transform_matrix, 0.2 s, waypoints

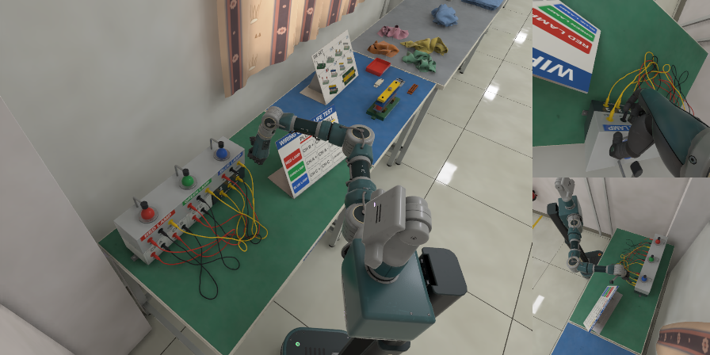R 406 -646 227, 58 -47 -67, -25 68 -69, 27, tips 16 17 107, 16 76 108, 7 44 74, -10 40 66, -21 39 60. Base. Camera 341 374 1249, 0 -65 -76, -100 -5 5
matrix: -0.779 -0.246 0.576 0.406 -0.562 0.682 -0.468 -0.646 -0.278 -0.689 -0.670 0.227; gripper: 0.027; thumb: 0.016 0.017 0.107; index: 0.016 0.076 0.108; middle: 0.007 0.044 0.074; ring: -0.010 0.040 0.066; little: -0.021 0.039 0.060
base: 0.000 0.000 0.000

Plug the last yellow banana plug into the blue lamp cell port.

matrix: -0.795 -0.216 0.566 0.405 -0.535 0.689 -0.488 -0.647 -0.285 -0.691 -0.664 0.229; gripper: 0.028; index: 0.016 0.076 0.107
